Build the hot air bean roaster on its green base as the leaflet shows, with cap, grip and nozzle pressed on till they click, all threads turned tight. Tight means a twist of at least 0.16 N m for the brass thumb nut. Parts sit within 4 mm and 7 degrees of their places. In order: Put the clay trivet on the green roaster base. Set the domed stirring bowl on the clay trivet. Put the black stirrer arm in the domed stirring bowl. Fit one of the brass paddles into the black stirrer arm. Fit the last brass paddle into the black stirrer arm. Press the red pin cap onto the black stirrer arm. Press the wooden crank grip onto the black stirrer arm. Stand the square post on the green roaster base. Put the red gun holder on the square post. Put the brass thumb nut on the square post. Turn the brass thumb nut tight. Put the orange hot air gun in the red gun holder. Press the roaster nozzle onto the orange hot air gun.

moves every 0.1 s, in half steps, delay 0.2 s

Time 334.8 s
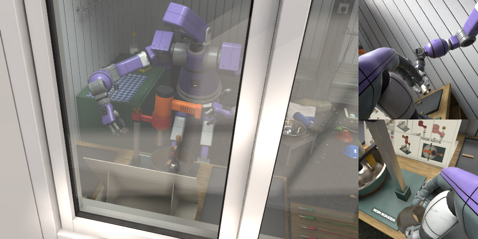C530 R447730619560578521499527404034t515522625i524571626m507571625r490542556e415702705 L537719631423562512562578496061t515492624i524416625m506416625r490460566e632723677

R564478534509492463500 L449492510499520531500
R562478533511494464500 L449492510499520531500
R565480532510492466500 L447492509500520533500
R565478532508492465500 L446492510500520533500
R565480532510492466500 L449492510499518531500e407534490
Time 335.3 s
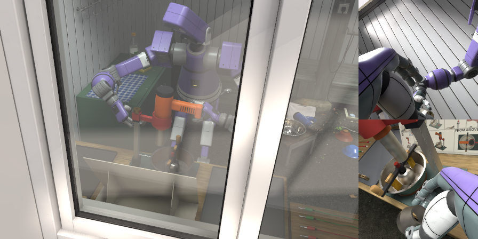C530 R463724627578555531514533407034t515522625i524571626m507571625r490542556e415705708 L524716634412540526538592487060t515491625i524416626m506415625r490460566e616734673

R566480533511492464500 L449494510499518531500
R566480533509492463500 L451496509499518528500
R565482532508494465500 L462496507499514521500
R558484528510494470500 L475496505499508513500e456508498
R545488522507494478500 L488498504500504507500e475508503
